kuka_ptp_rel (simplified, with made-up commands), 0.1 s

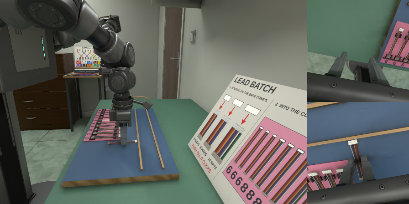R joints 103 21 -125 99 -58 8 -25, 528 -191 32, 0 0 -100, 20 -98 0, 17. L joints 114 39 -116 141 -70 4 16, 369 257 121, 0 0 -100, 13 -99 0, 50. Torso joints 643. Camera 625 -760 339, 1 96 -28, 100 0 2

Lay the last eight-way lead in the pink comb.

R: GRIP(0.0)
